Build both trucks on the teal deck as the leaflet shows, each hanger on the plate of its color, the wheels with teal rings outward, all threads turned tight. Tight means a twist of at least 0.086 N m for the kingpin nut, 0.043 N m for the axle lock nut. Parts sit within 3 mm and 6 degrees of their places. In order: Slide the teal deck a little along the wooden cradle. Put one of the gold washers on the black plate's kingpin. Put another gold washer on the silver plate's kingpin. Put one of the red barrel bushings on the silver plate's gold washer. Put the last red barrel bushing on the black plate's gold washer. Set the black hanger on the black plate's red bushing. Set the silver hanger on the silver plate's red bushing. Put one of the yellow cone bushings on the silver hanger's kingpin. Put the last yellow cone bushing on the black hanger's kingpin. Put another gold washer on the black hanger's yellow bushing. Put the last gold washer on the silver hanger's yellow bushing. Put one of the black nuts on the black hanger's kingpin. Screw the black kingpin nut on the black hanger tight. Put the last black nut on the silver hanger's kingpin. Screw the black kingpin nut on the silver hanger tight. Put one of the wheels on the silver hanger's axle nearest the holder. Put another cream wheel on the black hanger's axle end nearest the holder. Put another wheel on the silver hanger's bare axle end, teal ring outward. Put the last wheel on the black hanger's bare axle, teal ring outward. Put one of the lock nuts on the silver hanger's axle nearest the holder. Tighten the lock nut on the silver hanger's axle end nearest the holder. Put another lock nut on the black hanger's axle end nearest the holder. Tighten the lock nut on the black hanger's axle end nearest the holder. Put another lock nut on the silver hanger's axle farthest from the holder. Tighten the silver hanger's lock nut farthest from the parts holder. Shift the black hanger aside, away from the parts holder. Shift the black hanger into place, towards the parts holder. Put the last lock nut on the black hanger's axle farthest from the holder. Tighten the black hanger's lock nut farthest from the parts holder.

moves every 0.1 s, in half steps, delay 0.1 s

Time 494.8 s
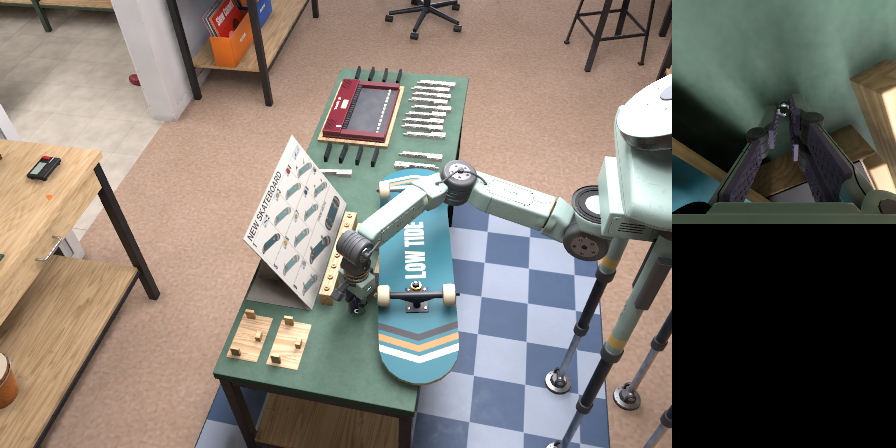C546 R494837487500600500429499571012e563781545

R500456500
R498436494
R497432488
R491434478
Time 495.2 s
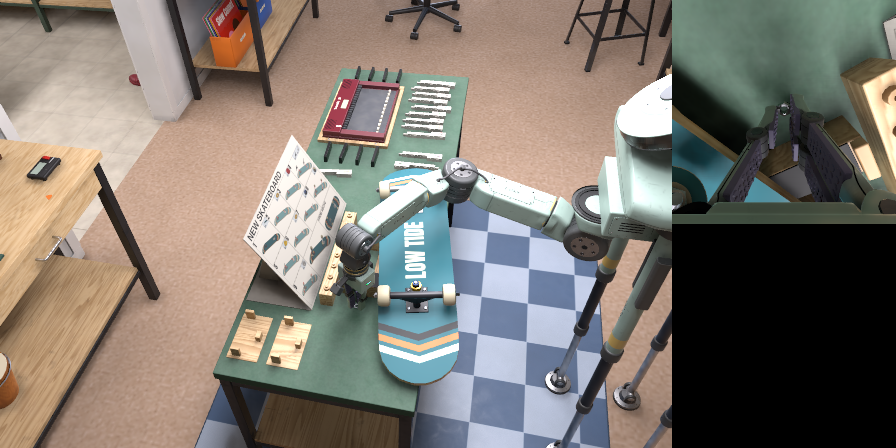C546 R493830487499600500430499571012e563778544

R488444474
R493466481
hold
hold
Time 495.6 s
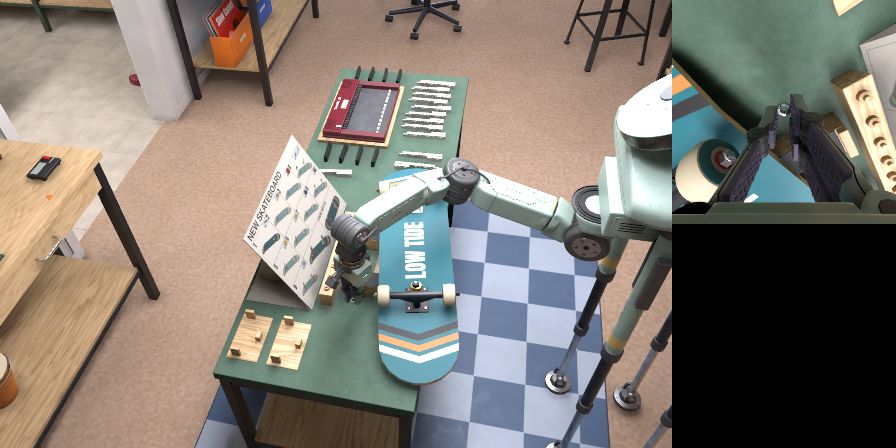C546 R492818483500600500429499571012e562773537

R500502500
hold
hold
B501503500
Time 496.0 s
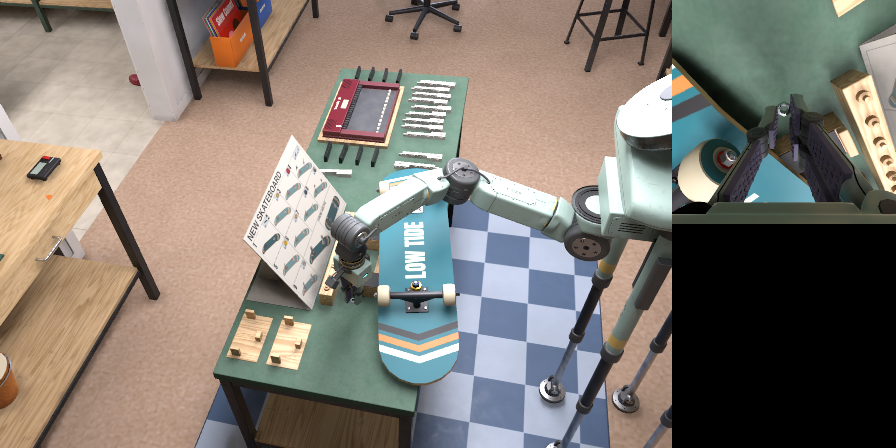C546 R492818483500600500429499571012e562773537

B504509500
B509518500
B513526500
B516533500
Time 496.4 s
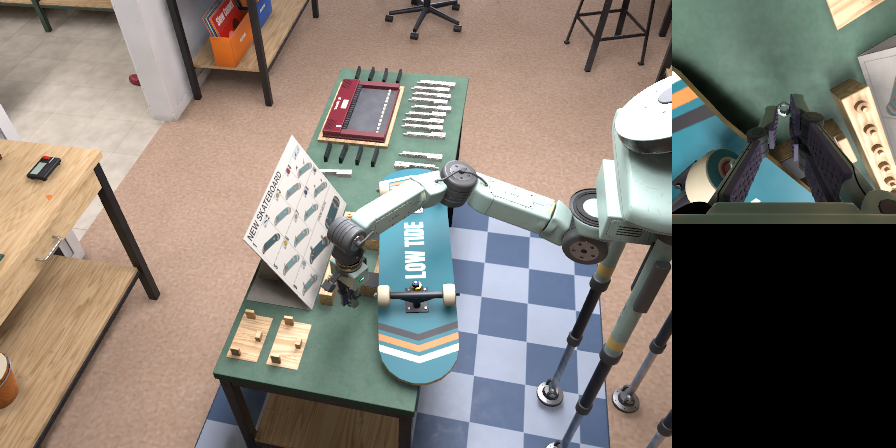C546 R488818479499600500429499571012e560773535

B517537500
B517537500
B516535500
B514530500
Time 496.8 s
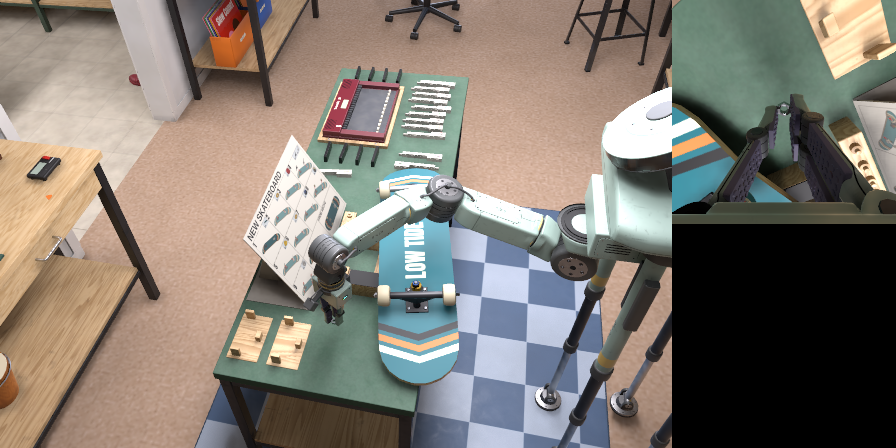C546 R478819466500600501429499571012e550773522

B511523500
B507513500
hold
hold
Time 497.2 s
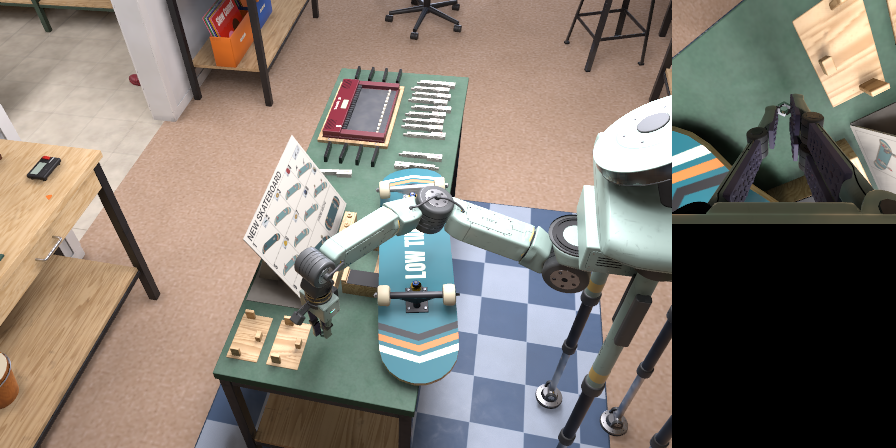C546 R472819458500600501429499571012e542773513

hold
R499500498
hold
hold
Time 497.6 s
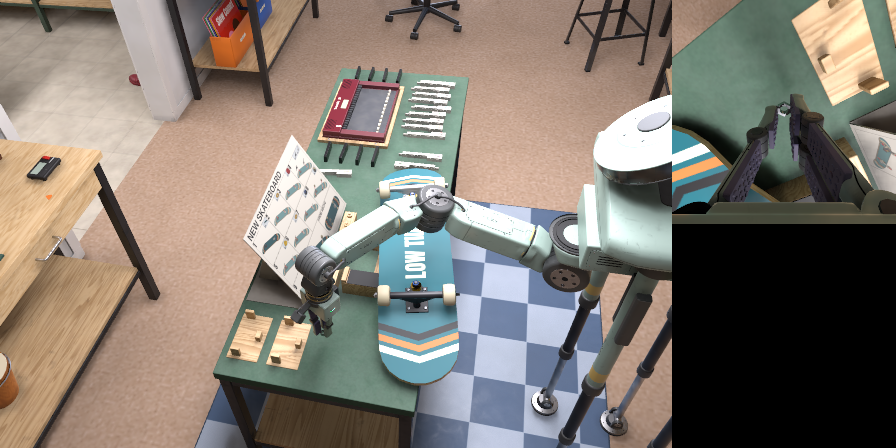C546 R472818459500600500429499571012e543773514

hold
R488518481
R476536463500498500500
R471546454
R472542459498498501500
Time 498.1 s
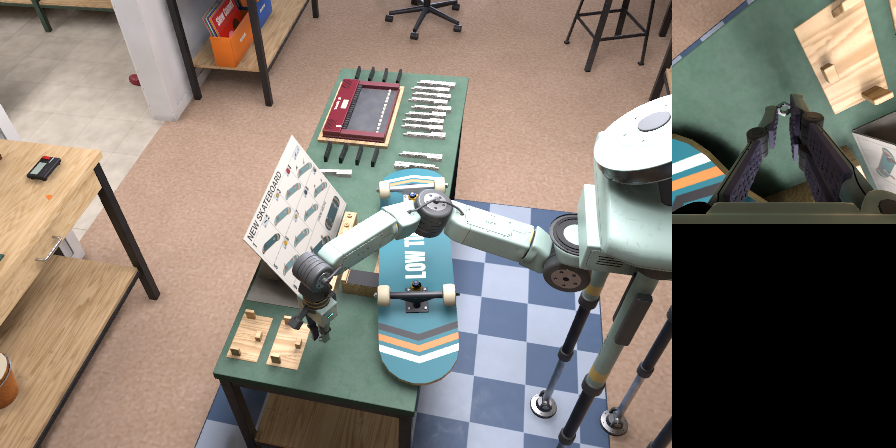C546 R470822455500600500429500570012e541775509

R481526474498498501500
hold
hold
hold
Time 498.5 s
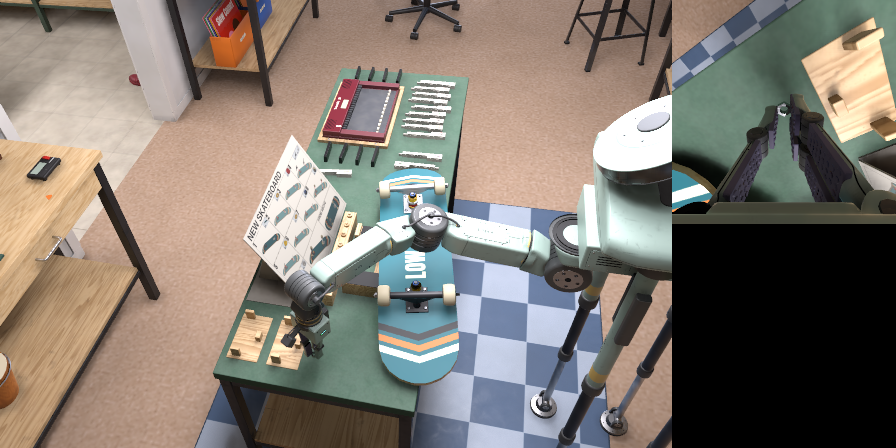C546 R466828449500600500428500569012e538778503

R500500500
hold
R500508500
R502524499
R500538500
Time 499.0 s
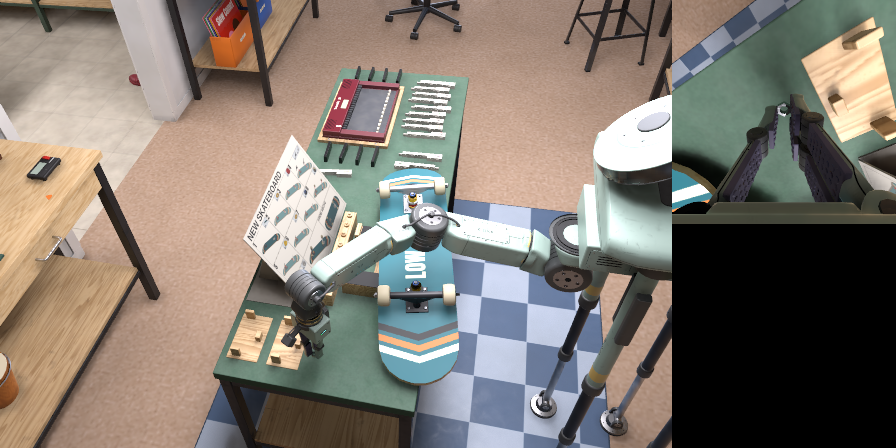C546 R466828450500600500428500570012e538778503

R500542500
R500534500
R501526497
R499514498
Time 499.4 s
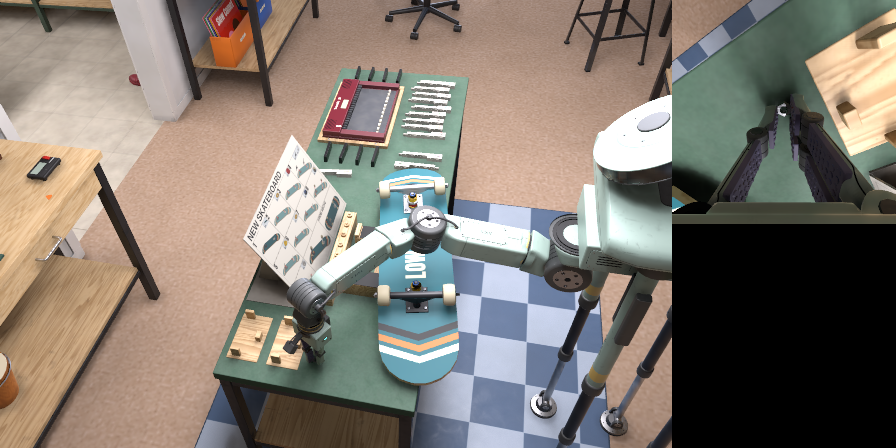C546 R466836450500600500428500570012e538782504

R500506500
hold
hold
R500502500500500500510
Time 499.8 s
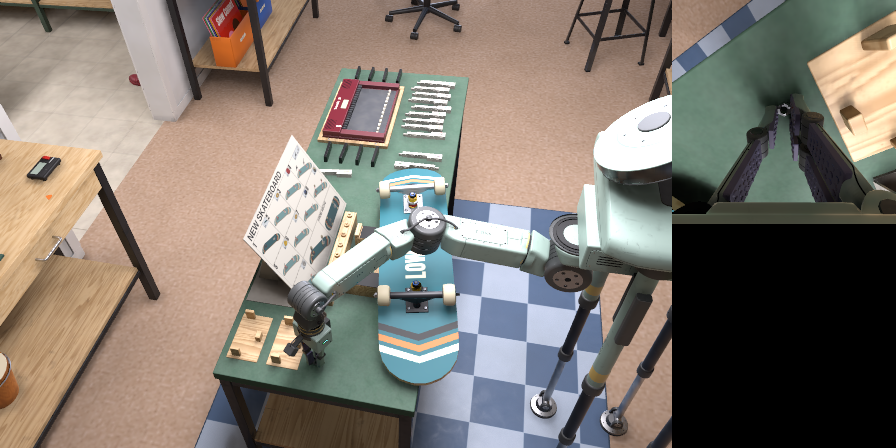C546 R466837449500600500428500570012e538783504

R500502500500500500509
hold
hold
hold
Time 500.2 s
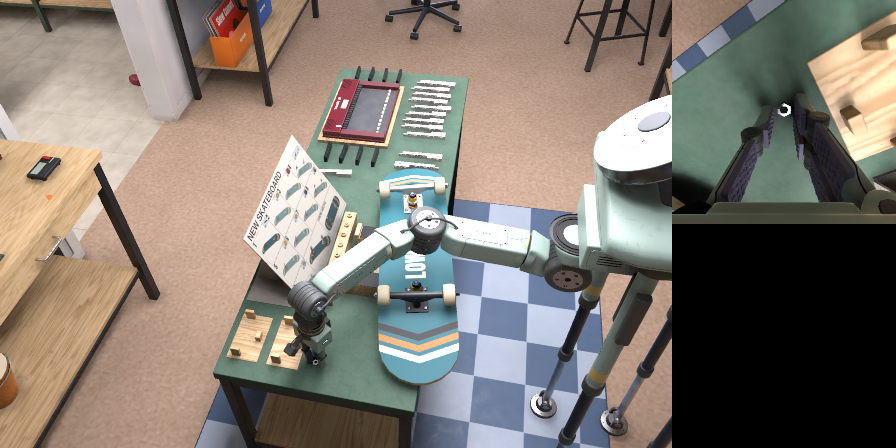C546 R466837449500600500428500570021e538783504

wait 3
R500480500
R504456502500498500523
R519434512500494500500
R538428523499488498500
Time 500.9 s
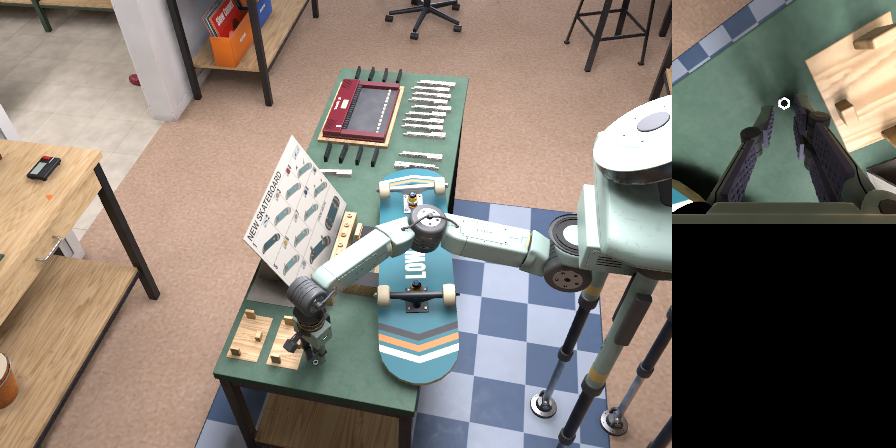C546 R467832450500600500427500569022e538781504

R560430535499482498500
R576434542501478497500
R585438545500476496500
R588436549500474496500
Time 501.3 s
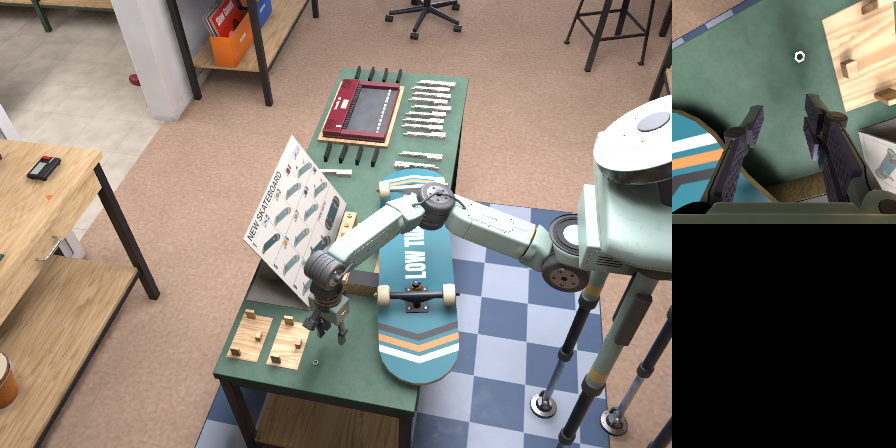C546 R480817457500600500419500559044e543773516

R588438549500474496500
R587436547498474497500
R587438547497474495500
R585440548498474494500
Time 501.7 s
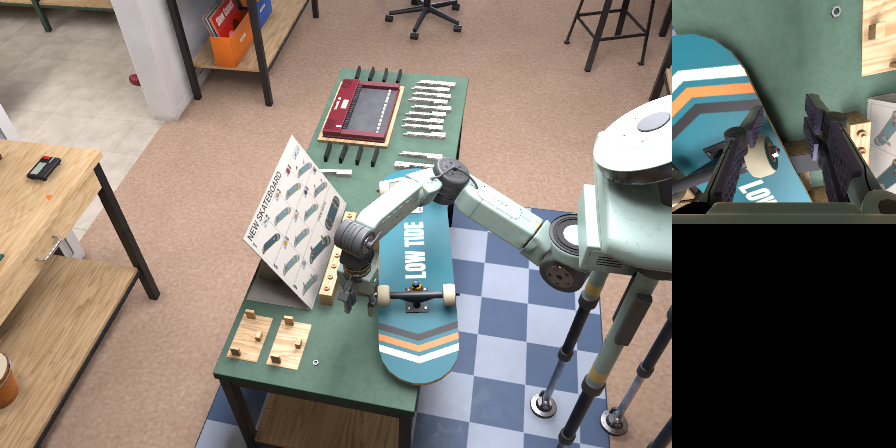C546 R498804467501600499410502543044e553766531

R589448550500472496500
R594462552500470496500
R598492554498468494500
R589524550498470494500e567510564
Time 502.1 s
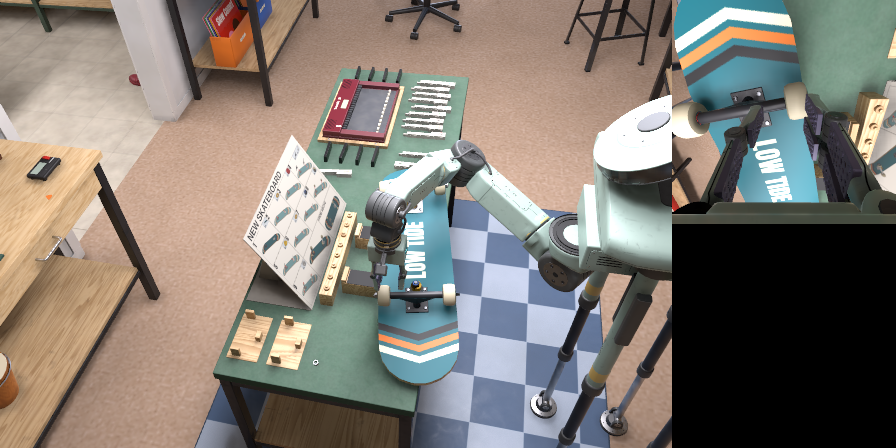C546 R516795477503600499403504524044e565763544

R573544541498476494500e561512556
R553544528498482497500
R528528515
R510512505
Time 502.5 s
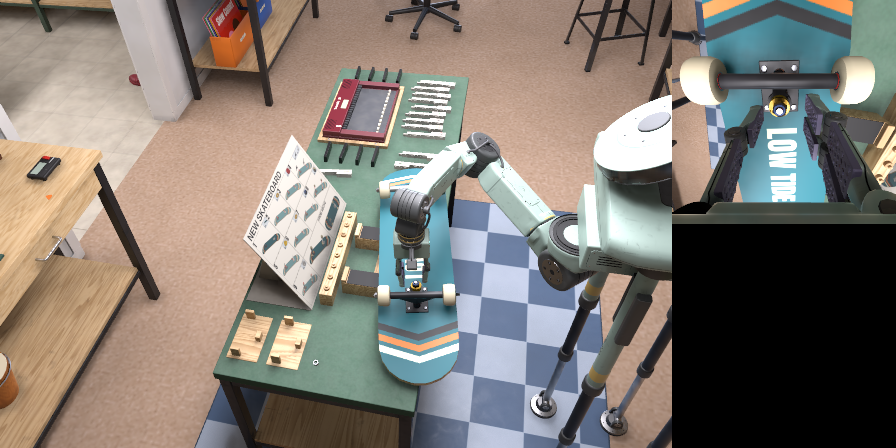C546 R530803485506600498400506508044e577767555

hold
R500500500
hold
hold
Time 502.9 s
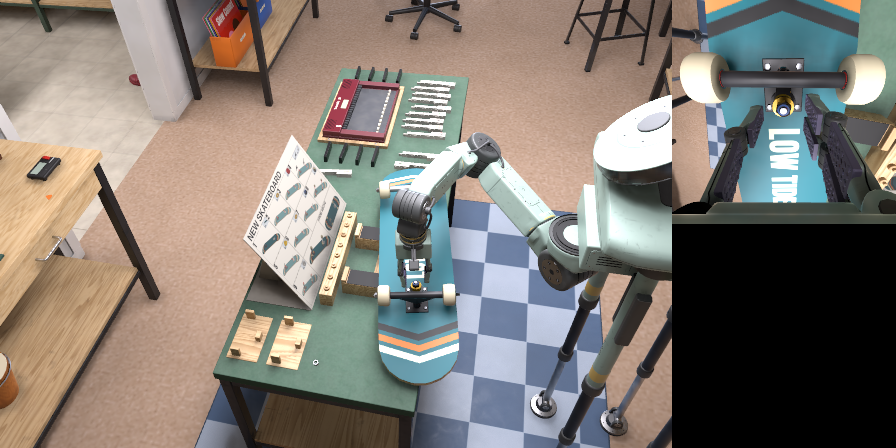C546 R531803485506600498400506508044e578768556

hold
R501500502
hold
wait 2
R501524502502498499500
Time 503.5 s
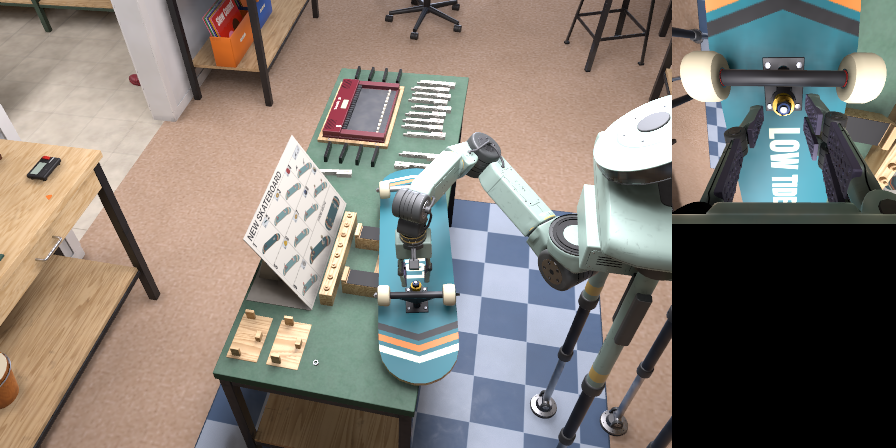C546 R531803485506600498400506508044e578768557

R502546503
R504554502
R504546500e510504508
R502528499e510494505
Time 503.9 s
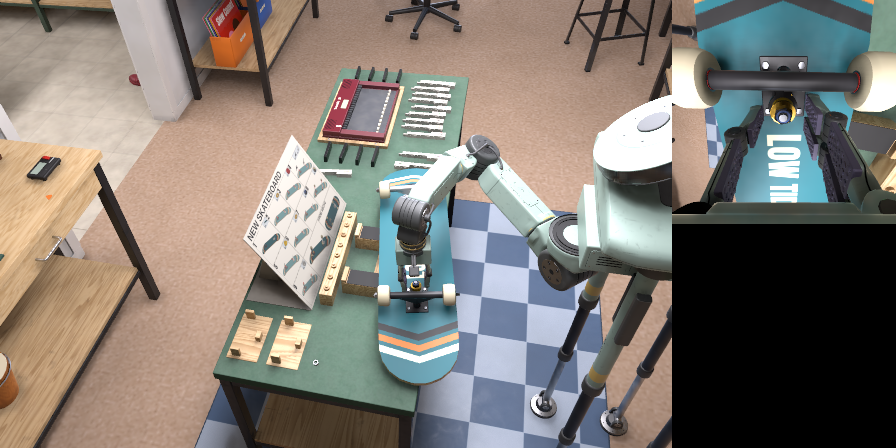C546 R531811486507600499400507507044e578771558

hold
hold
R500500500500500500460
R500500500500500500460
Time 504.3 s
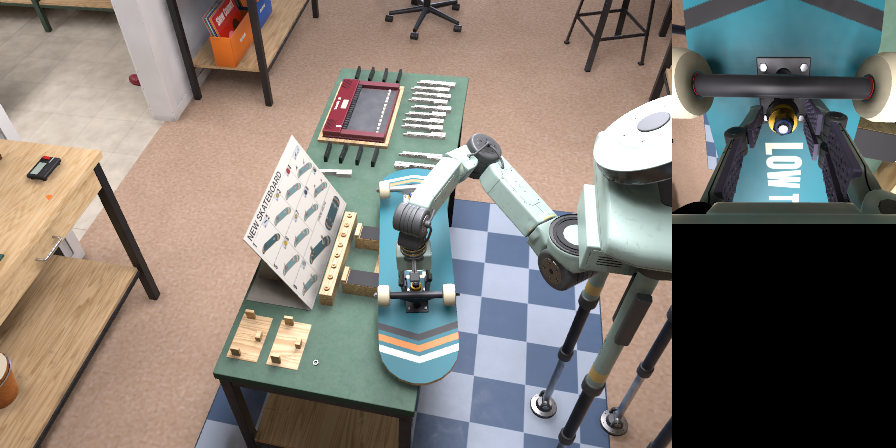C546 R531814486507600499400507507044e579770558

R500500500500500500460
R500500500500500500463
hold
hold
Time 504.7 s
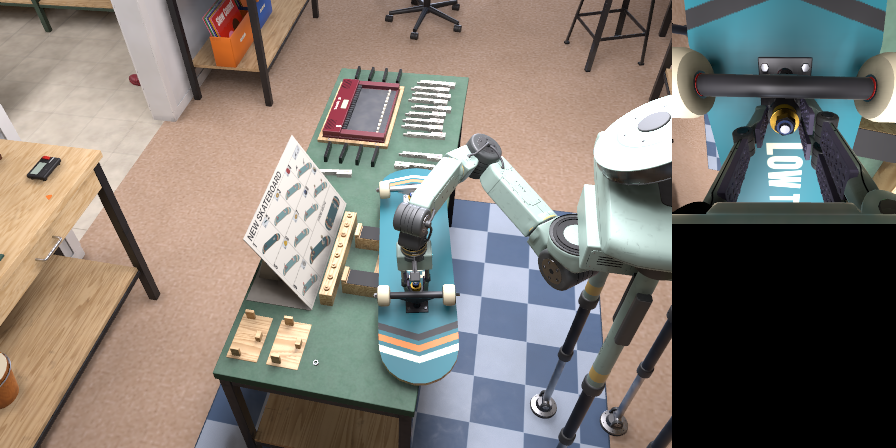C546 R532814485507600499400507507032e579771558

hold
hold
R499484506496500505500
R498470508492502510500
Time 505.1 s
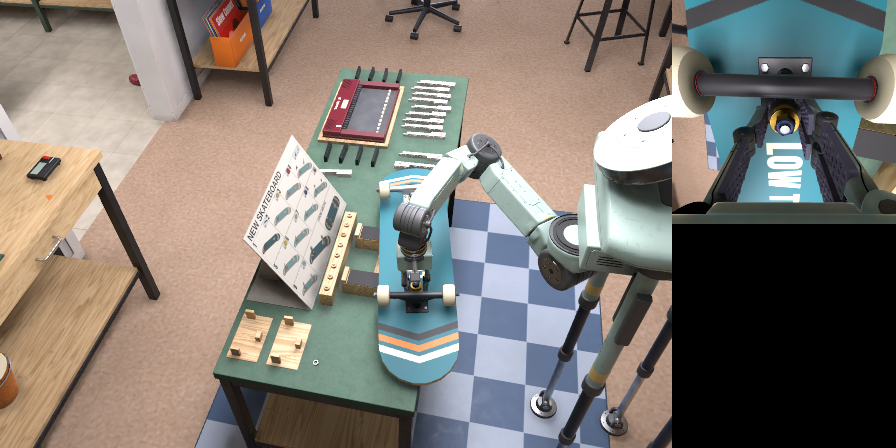C546 R532814485507600499400507506032e579771558

R491460513490504511500
R480464513492506510500
R461472510494508506500
R452482507498510504500
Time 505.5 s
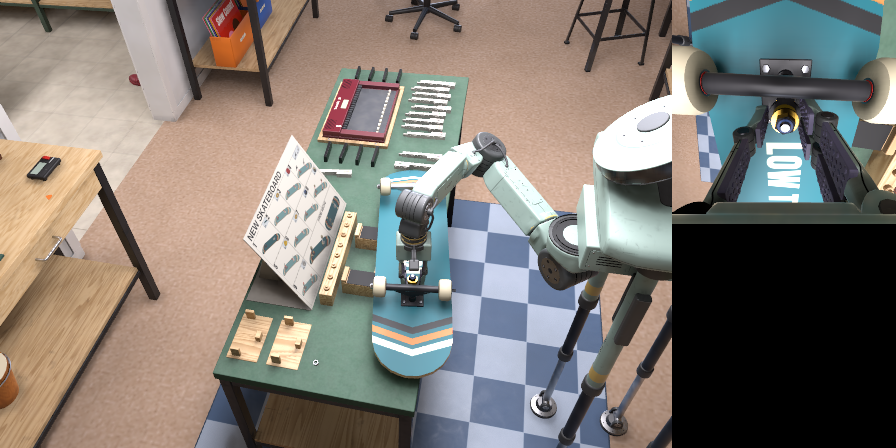C546 R529809488500600492400501509032e583771561

R448480507501512502500
R450480508500510500500
R452482509500510500500
R452490509498510501500
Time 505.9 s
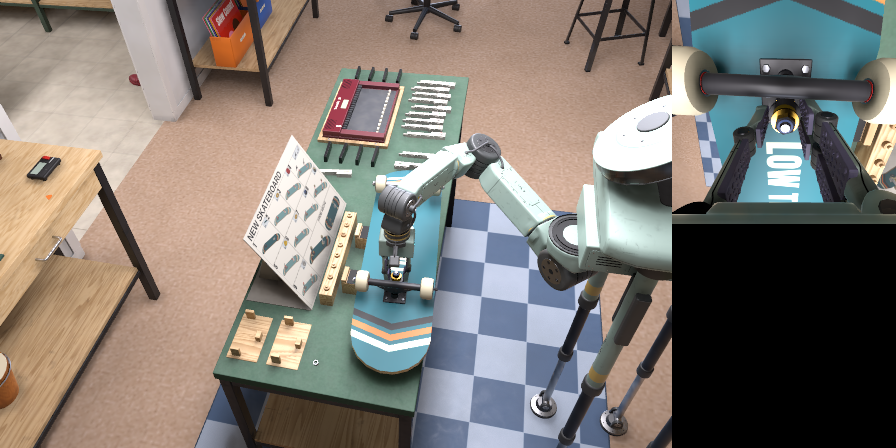C546 R518807489500600492401501517032e579770558

R453492508501510502500
R458496505501510502500
R477506501504506500500
R491512496504502500500
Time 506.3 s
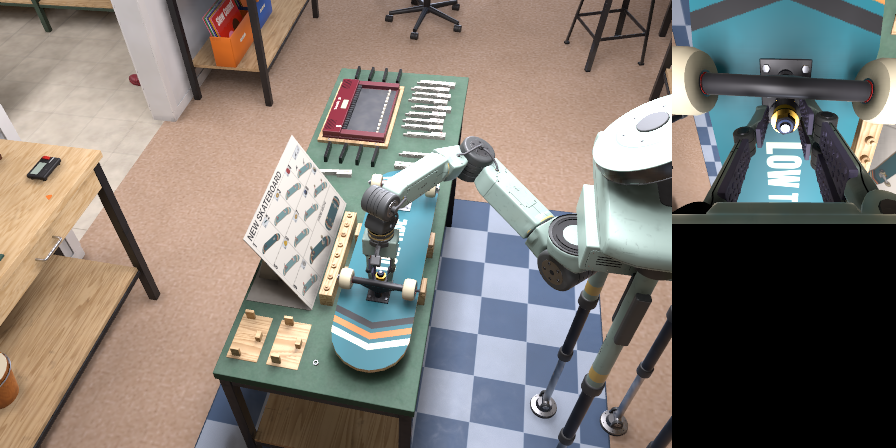C546 R509808491499600493403500524032e574770555

R500516493506500498500
R500516493506500498500
R500516493506500498500
R500516493506500498500
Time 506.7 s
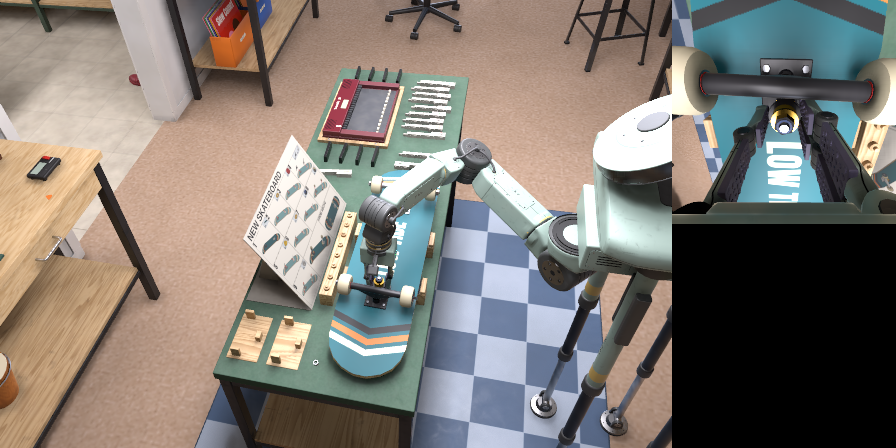C546 R508813490499600498403500524032e572770553

R498518494
hold
R498508497
hold
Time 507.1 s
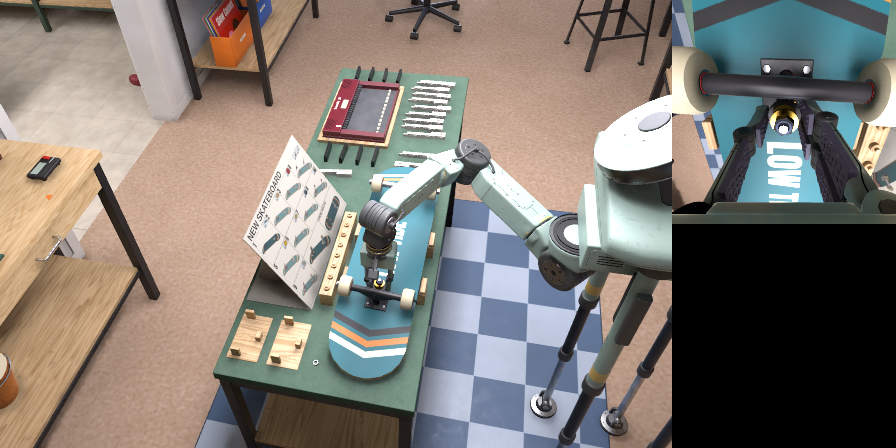C546 R508814489500600501403500524032e571769552

hold
R501508494497498499500
R505508492
R505514492496498498500
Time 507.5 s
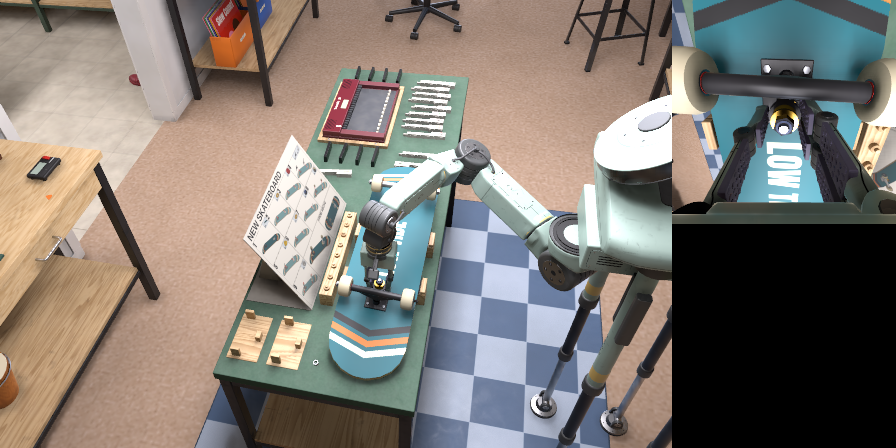C546 R508815489499600501403499524032e571769552

R505520492
R505522492498498497500
hold
hold
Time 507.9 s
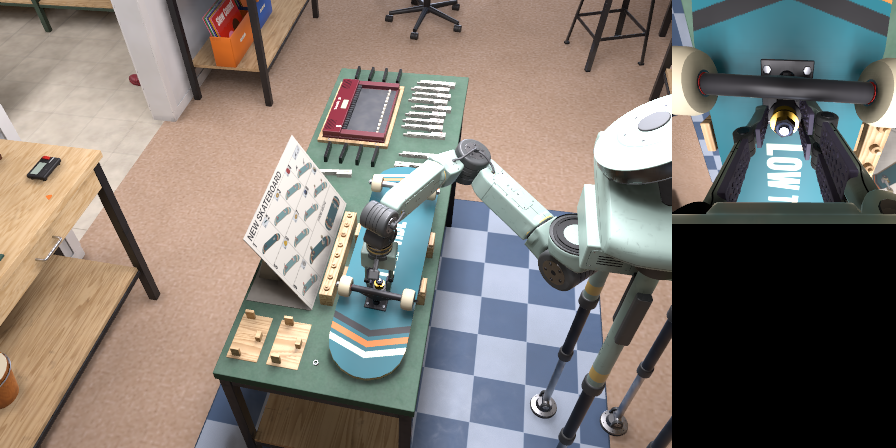C546 R508815489499600500403499523032e571770553

hold
R505508492
R505502492
R505496492
R505492492
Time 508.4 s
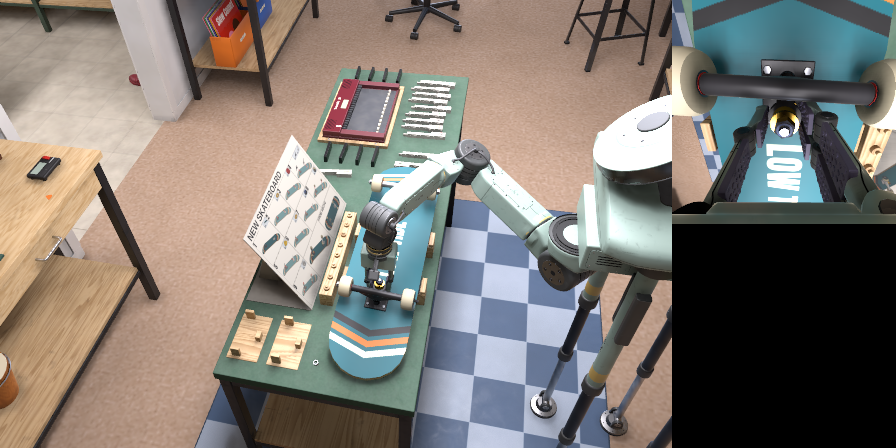C546 R508815489500600500403500523031e571770552

R503492493
hold
hold
hold
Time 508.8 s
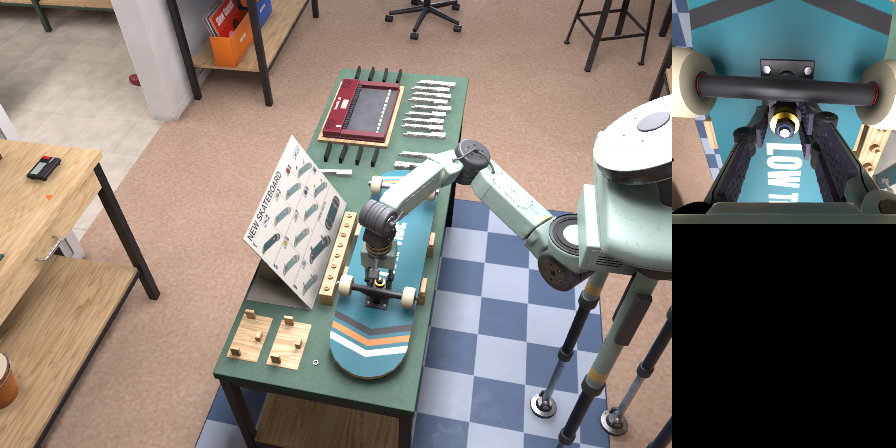C546 R509814489500600500403500523031e571770552

hold
R504494491
R504488491
R505482492
R504476495499500503500
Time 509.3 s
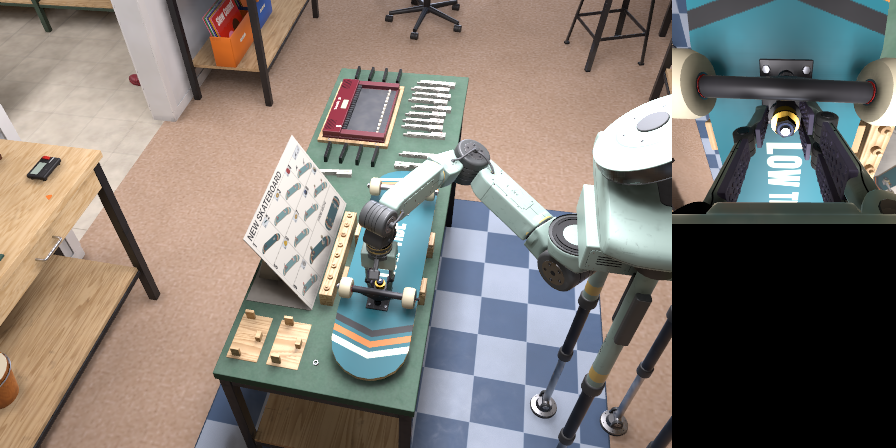C546 R509814488501600500403501523032e570770552

R505480497
R503484498
hold
hold
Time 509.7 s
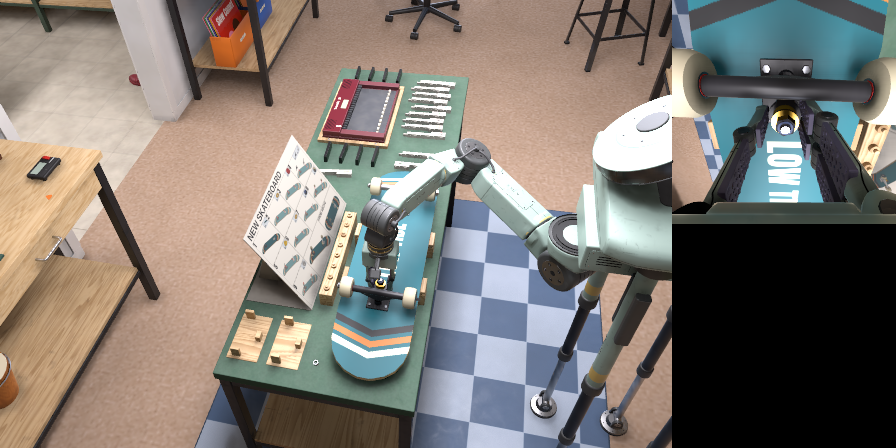C546 R509813488500600500403500523032e571769552

R502492499
R502498499
R500504500
R501506502500498500500
hold
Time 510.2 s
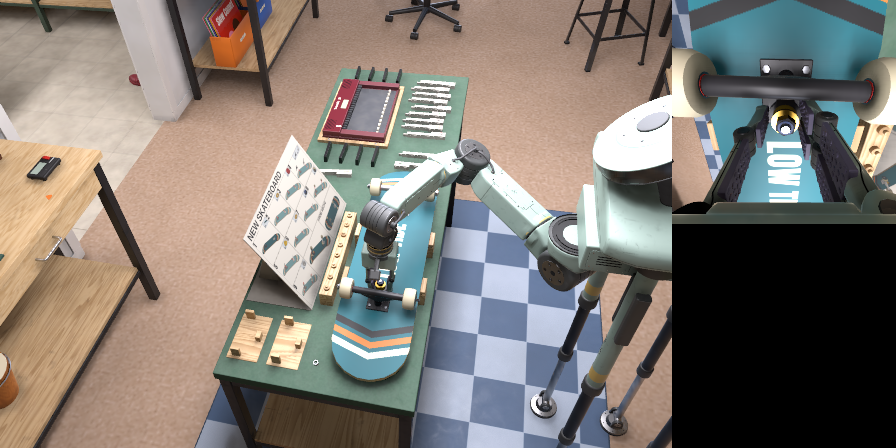C546 R509814488500600500403500523032e571769552

R501500502500500500500
hold
hold
R502500503
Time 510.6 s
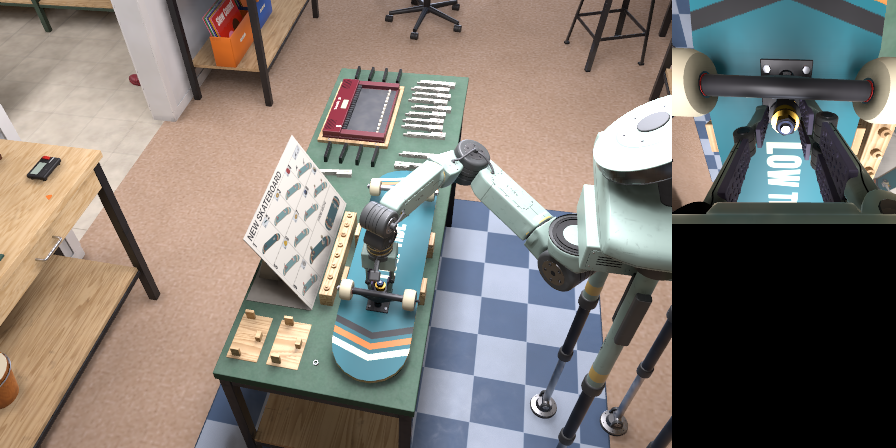C546 R509815488500600499402501522032e570770552

R502504503
R502508506501502502500
R502508506
hold
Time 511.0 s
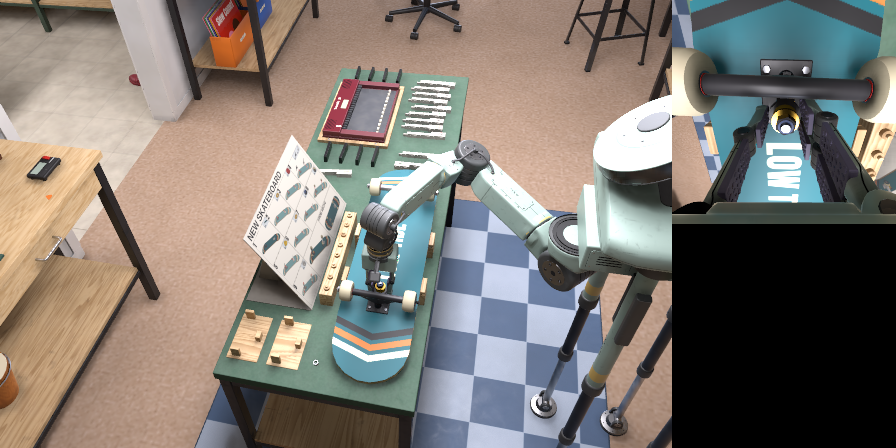C546 R509816487500600499403500522032e571770552

hold
R502516506502500499512
hold
hold
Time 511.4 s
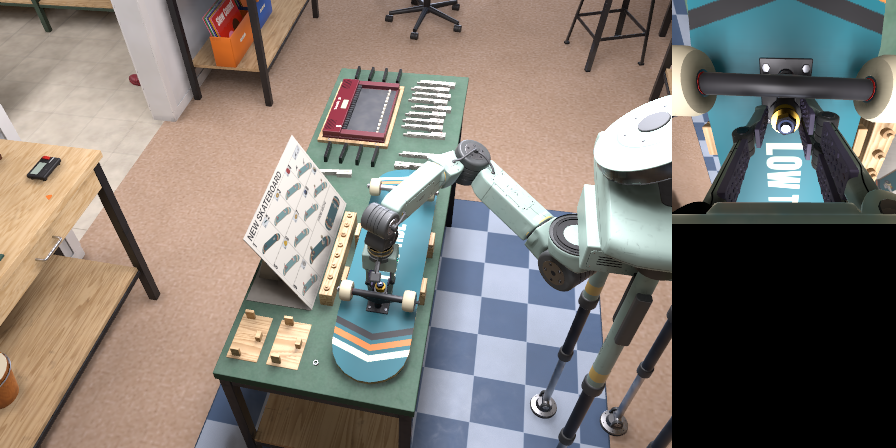C546 R509817488500600499403500523035e571771553

hold
hold
hold
hold
hold
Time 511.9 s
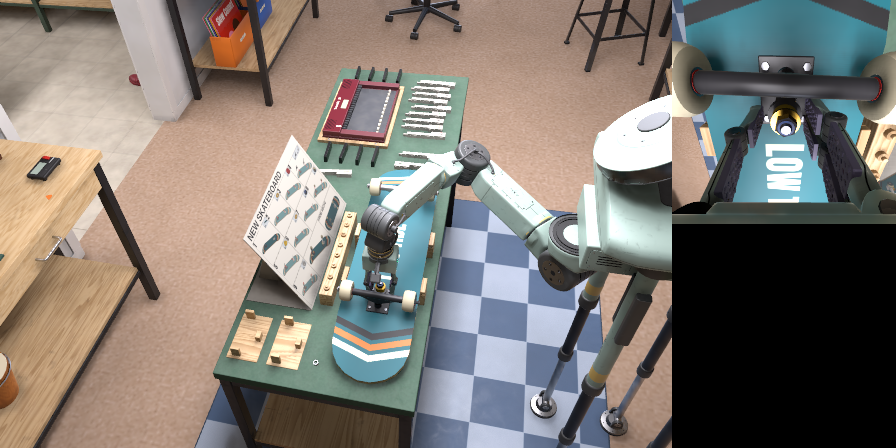C546 R509818488500600500403500523044e571771553

R500482500
R498462501
R496446500
R489442505502496499478
